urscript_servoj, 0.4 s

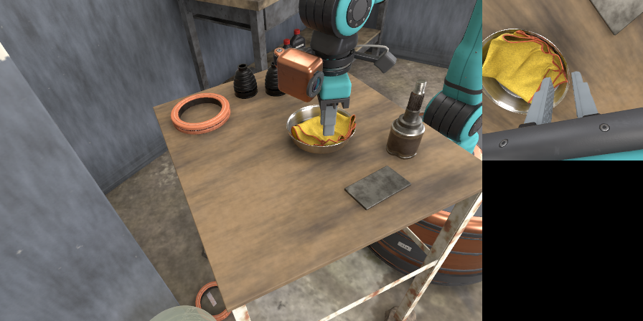R joints -31 -2 108 0 74 37, 543 295 906, 0 0 -100, 9 100 0, 24. Camera 681 778 1297, 6 -72 -69, -99 4 -13
servoj([-0.5480, -0.0381, 1.8814, 0.0020, 1.2970, 0.6375])
rq_move(198)

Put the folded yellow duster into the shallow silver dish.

servoj([-0.5548, -0.0384, 1.9315, 0.0017, 1.2490, 0.6102])
rq_move(215)
